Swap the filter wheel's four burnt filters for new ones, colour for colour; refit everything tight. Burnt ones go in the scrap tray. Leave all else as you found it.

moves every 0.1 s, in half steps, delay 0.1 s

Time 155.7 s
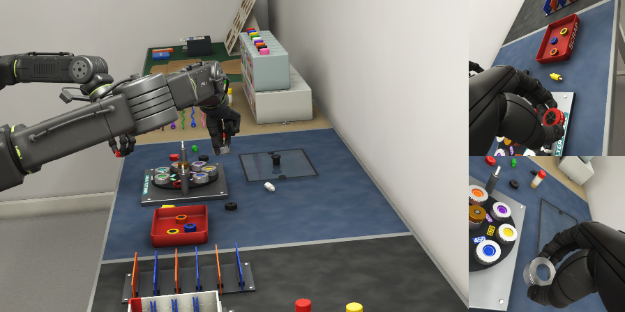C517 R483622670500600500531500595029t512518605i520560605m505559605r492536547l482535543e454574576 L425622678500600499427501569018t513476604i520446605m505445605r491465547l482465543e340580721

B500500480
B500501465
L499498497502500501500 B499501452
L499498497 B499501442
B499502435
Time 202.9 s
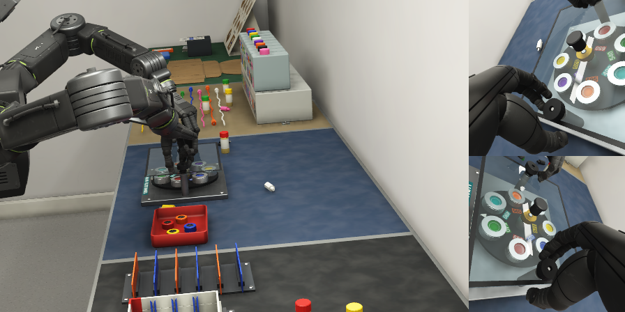C517 R459630664500600500552500586038t512515604i520564605m506568606r492534556l482533550e436569572 L457630718500600500420500559041t513485605i520427605m505436605r492466555l482467550e383568779

R519500479m500497499 L478500483
R511498473 L475500488m500503500
R499498473i499497500 L471498497
R489498473i499496500 L471498507m500505499
R481500478i500493500 L474498516
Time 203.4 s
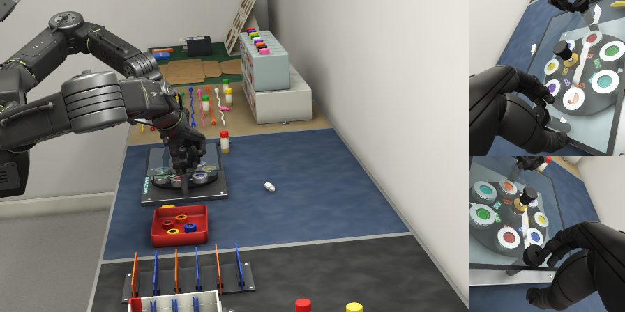C517 R463630660500600500552500586038t512515604i520568605m505563605r492534556l482533550e434570568 L452630715500600500420500559039t513485605i520436605m505432606r492466555l482467550e382567779

R473500482m500501500 L480500523m500509498
R468500493i501491500 L490500529m499511498e482524517
R466498504i501493499 L501500534m498512497e484524516
R468498515i502497499 L510500538m497511497e489520512
R472500520i501500500 L520500538m495510497
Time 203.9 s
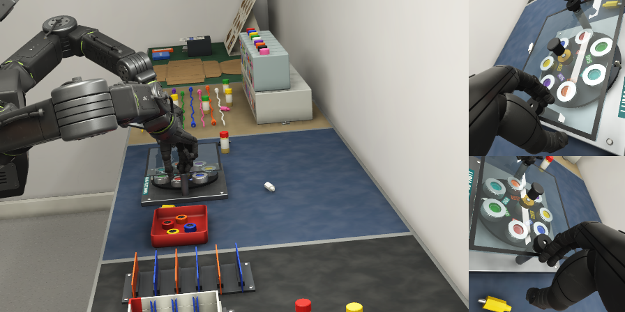C517 R458630656500600501552499585034t512515604i519559605m505564605r492534556l482533550e431571564 L448630718500600500420500560038t513485605i520436605m509433606r492466555l482467550e377570783

R477504523i501504501 L525502534m495504499
R479504524m501505502 L526504525m498499501
R485506529i500503500m502509503 L529504515i500493501m499497502
R496506531i500502500m502511504 L531504504i500490501m500495502
R507506529m502514504 L530504491i500487502m501494502
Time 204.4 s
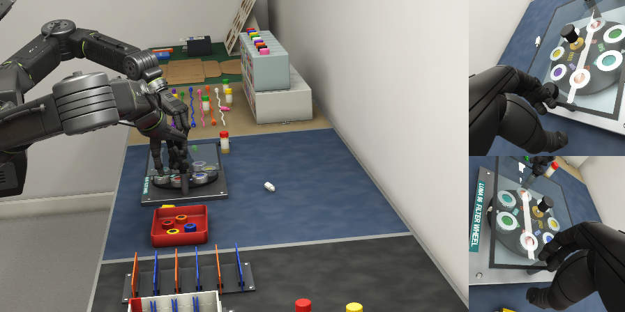C517 R453629660501600500552499585031t512515604i520562606m505555602r492534556l482533550e433569567 L452629724500600500420500560029t513485605i520445604m504442603r492466555l482467550e377572783

R518506524m501516504 L527504482i501485502
R526506515m500515503 L521504473i501482503
R528502505 L510502463i502479503
R527498499m499497500 L502500458i503485501
R527496503m499493499e507496512 L499496463i501500500
